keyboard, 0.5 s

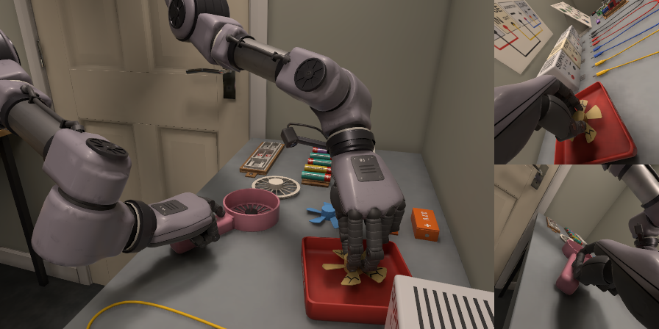R -78 335 474, 29 89 35, 63 -45 64, 0, tips 32 79 91, 26 110 121, 5 41 64, -11 38 58, -27 36 54. L 141 295 389, 6 99 -8, -8 9 99, 18, tips 14 -29 124, 22 -61 125, 5 -62 125, -12 -43 56, -28 -40 51. Base. Camera 343, 0 38 92, 100 0 0

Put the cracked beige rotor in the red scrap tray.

L> f18 w1 x15
